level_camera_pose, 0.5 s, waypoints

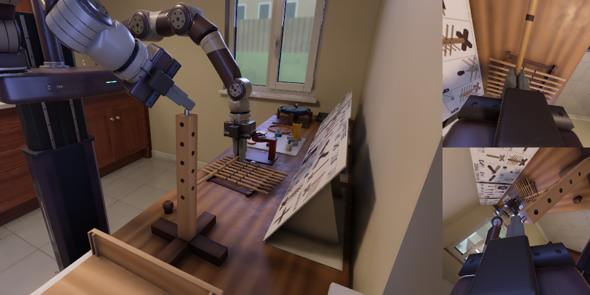R -71 99 503, 55 60 58, -58 78 -24, 0. L 70 327 746, 5 100 -6, -85 7 52, 9. Base. Camera 469, 1 37 93, 100 -2 0
R482525376555560558442578476000 L517582436505600494415507552009 B500500500

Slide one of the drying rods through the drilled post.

R483527377555560559441577476000 L519582439505600494415507552000 B500500499
